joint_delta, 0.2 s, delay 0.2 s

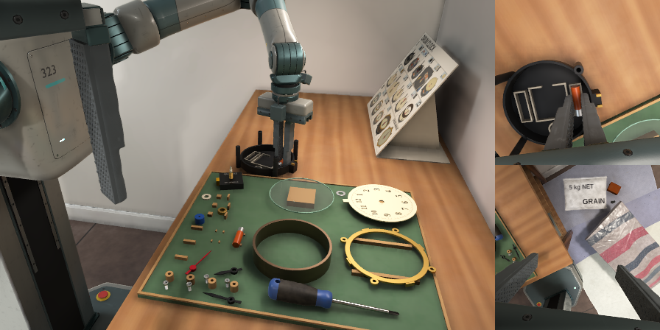R joints 151 71 -116 105 -63 116 -109, 427 -488 349, 0 0 -100, -58 -82 0, 128. L joints 112 45 -124 120 -85 67 139, 522 240 29, 0 0 -100, 94 -34 0, 13. Torso joints 618. Base. Camera 626 -665 508, -19 86 -48, 98 21 0

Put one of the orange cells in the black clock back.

R500500500500500500500500 L495501504500496502502510 B500500500
